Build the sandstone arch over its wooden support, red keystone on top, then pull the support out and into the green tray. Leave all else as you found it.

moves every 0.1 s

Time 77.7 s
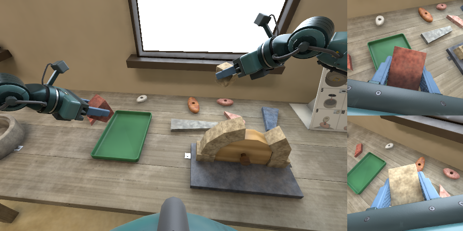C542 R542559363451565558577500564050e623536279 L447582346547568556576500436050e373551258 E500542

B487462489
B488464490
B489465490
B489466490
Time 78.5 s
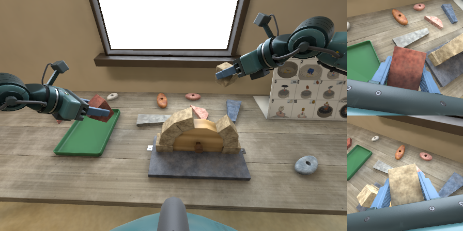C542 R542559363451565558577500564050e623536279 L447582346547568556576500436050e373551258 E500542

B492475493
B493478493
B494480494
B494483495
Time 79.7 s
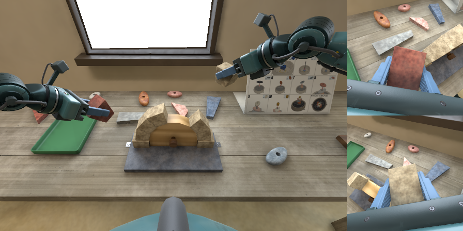C542 R542559363451565558577500564050e623536279 L447582346547568556576500436050e373551258 E500542

R493498496501495502500
R485498492502489504500
R476499488503483507500
R470499486504478509500
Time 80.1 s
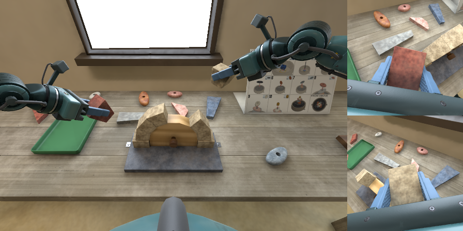C542 R536559360440561552566502575050e623538280 L447582346547568556576500436050e373551258 E500542

R466501484505476509500
R465505482505476510500
R464513481505475510500
R464521481505475510500
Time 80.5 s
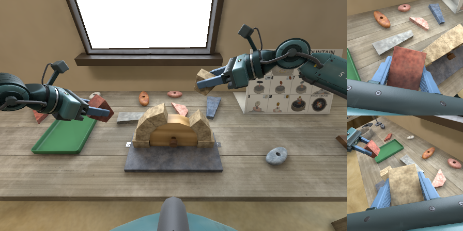C542 R521561353417547529535504594050e620547284 L447582346547568556576500436050e373551258 E500542

R468528482505477509500
R473531484505479508500
R483528488504484506500
R490522492502489504500
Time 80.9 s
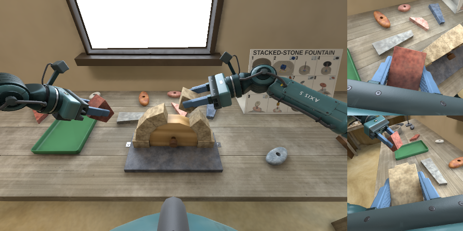C542 R510573346406535505505501600050e612562288 L447582346547568556576500436050e373551258 E500542

R496512496501494502500
hold
hold
hold
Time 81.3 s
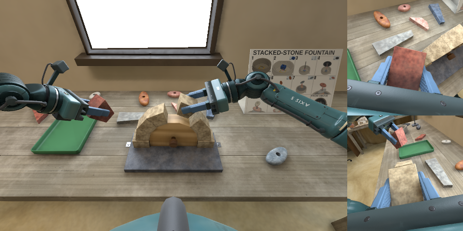C542 R509577345406533500500500600050e610564288 L447582346547568556576500436050e373551258 E500542

R502505499
R504511499
R505516498500500501500
R505517498
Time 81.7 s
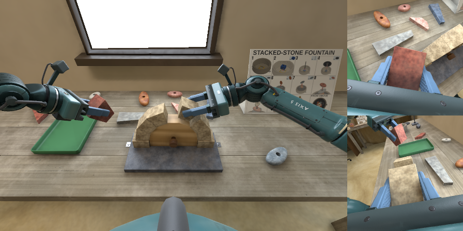C542 R510581345406533500500500600050e611566287 L447582346547568556576500436050e373551258 E500542

R504515498
R503511499
R502507500
R501504500
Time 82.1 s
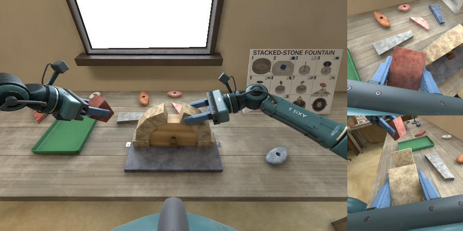C542 R511586345405532500500500600050e611569286 L447582346547568556576500436050e373551258 E500542

R501502500
hold
hold
R500499500
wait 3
R501500500500500500510
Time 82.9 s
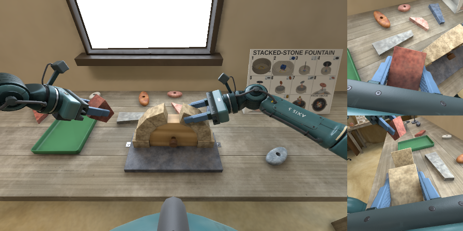C542 R511586345405533500500500600050e611569286 L447582346547568556576500436050e373551258 E500542

hold
hold
hold
R503498499500500500524 L503497500500501501500
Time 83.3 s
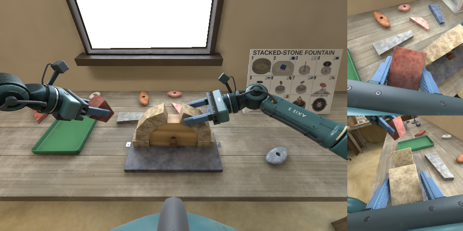C542 R512586345406533500500500600064e611569286 L447582346547568556576500435050e373551258 E500542

R510492499 L512492499499505502500
R519486500 L522486499498509504500
R528479501500502500500 L531481500497513506500
R534477504499506498500 L538477500497515507500
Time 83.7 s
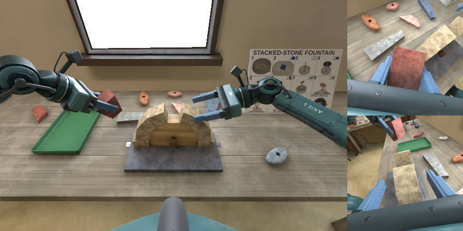C542 R521579345406533503503500600084e615566283 L457576346550574546566502425050e377553267 E500542

R540481508498510496500 L541475500497516508500
R543486512497515494500 L542476500497517508500
R546490515497519493500 L543478500496518508500
R547493516496521492500 L543483499496517508500
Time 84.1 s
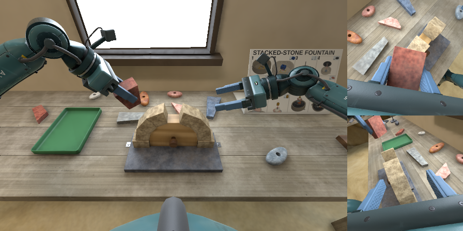C542 R539574351412543522526503597084e624558275 L475567346550582529544504410050e390551287 E500542

R548494516496522492500 L545488500497517508500
R548493516496522492500 L546494500497517508500
R549494516496522491500 L547498501497517508500
R549494515496522491500 L545502500496517508500
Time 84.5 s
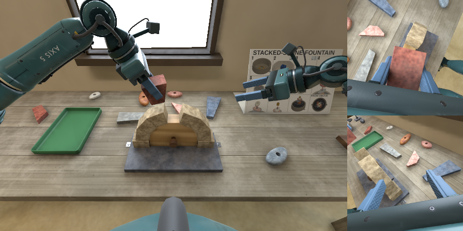C542 R560572358430555545556503583084e631550266 L495565346545589512520503402050e409546302 E500542

R547494514496521492500 L538507500497516508500
R542494513496519493500 L528511500498514506500
R534495510497515494500 L517513500498510504500
R522497506498510496500e502492497 L507512500498506503500
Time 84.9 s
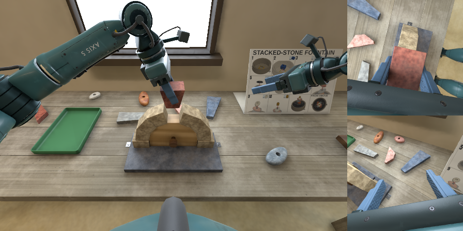C542 R576570363449563558575500566084e633546262 L505570346538592501501500400050e424545308 E500542

R511498503 L502507500
hold
hold
L500498499500500500500
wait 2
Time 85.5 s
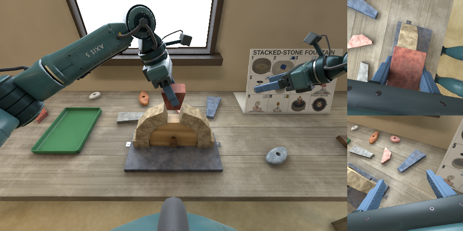C542 R578569363451564559576500564084e633544261 L506571346537593500500500400050e425545309 E500542

R499500500
hold
hold
hold
L499504500
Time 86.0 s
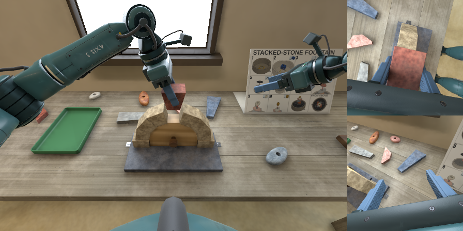C542 R577569363451564559576500564084e633544262 L506571346537593500500500400050e425545309 E500542

L499511500
L499517500
L500519500
L500518499
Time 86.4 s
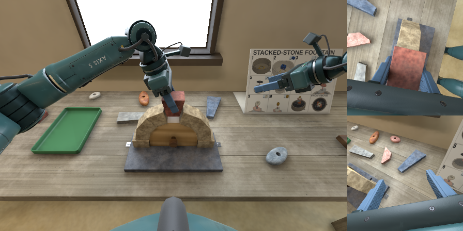C542 R577569363451564559576500564084e633544262 L506579346537593500500500400050e424548308 E500542

L500515499
L500512500
L500510500
L500508500
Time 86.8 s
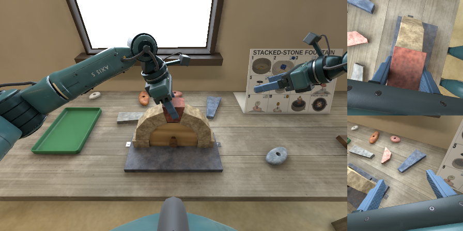C542 R577569363451564559576500564084e633544262 L506585346537593500500500400050e423552307 E500542

L499506500
hold
hold
hold
L500499500500500500500
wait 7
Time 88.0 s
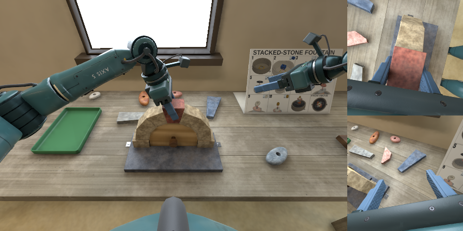C542 R577569363451564559576500564084e633544262 L506585346538593500499500400050e423552307 E500542

L500499500500500500510
L500500500
hold
hold
hold
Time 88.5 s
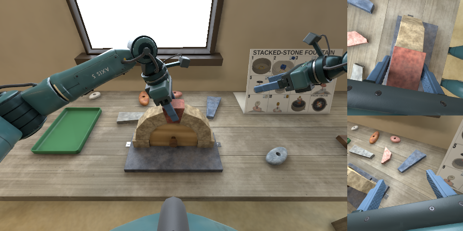C542 R577569363451564559576500564084e633544262 L506585346538593500499500400060e423552307 E500542

L498494500
L496485500500500501500
L494475498500498500500
L494468496500496499500
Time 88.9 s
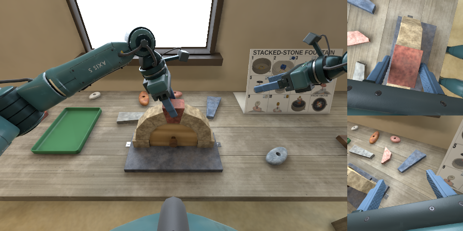C542 R577569363451564559576500564084e633544262 L504579345537593500500500400060e423549308 E500542

L495469491501491498500
L498475485502485497500
L500484481502480496500
L502488479502477495500
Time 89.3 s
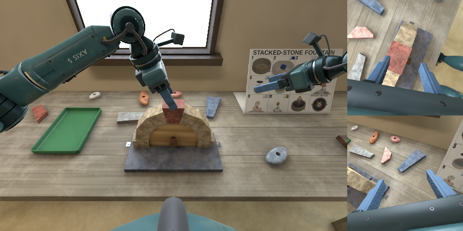C542 R577569363450564559576500565084e633544262 L503569340540591510521502402060e417546306 E500542

L503491477502475494500
L503492477502475494500
L502493478502475494500
L502496479502474494500
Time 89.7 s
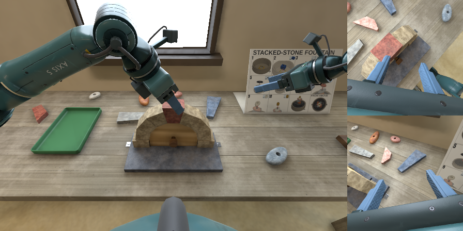C542 R577569363450564559576500565084e633544262 L504565330541587528554502416060e413544304 E500542

L501506484503474495500
L501519491504475496500
L501532497504475496500
L500541502505475497500
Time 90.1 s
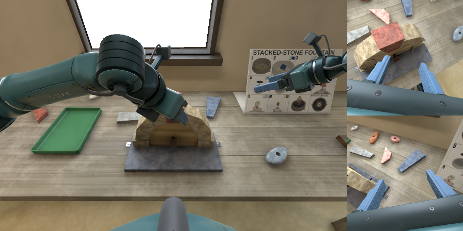C542 R577569363451564559576500564084e633544262 L505572326532582547581501442060e415547305 E500542

L500545504505475497500
L499545504505475497500
L499545504505475498500
L499544504506475498500e524513505
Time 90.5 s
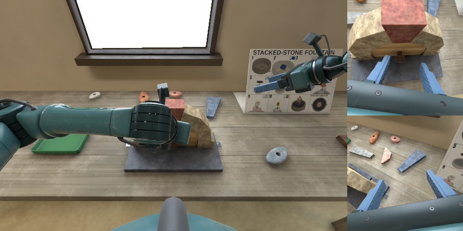C542 R577569363451564559576500564084e633544262 L504591327515578561597501475060e423558306 E500542

L499537503505479498500e523500506
L499528502504484498500e518495506
L499517500502491499500e512498503
L500507500e505500501
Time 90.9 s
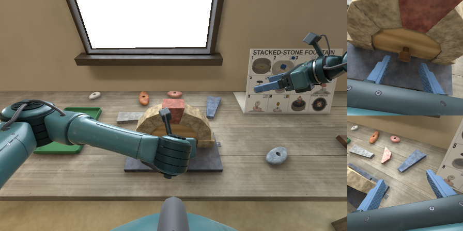C542 R577569363451564559576500564084e633544262 L504604328501574568600500499060e430558308 E500542

L500501500500499500500e501498501
Le501500500
hold
hold
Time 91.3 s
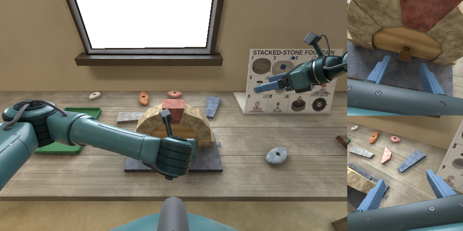C542 R577569363451564559576500565084e633544262 L504604328500574568600500500060e431558308 E500542

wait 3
L499501501
hold
hold
L500501501
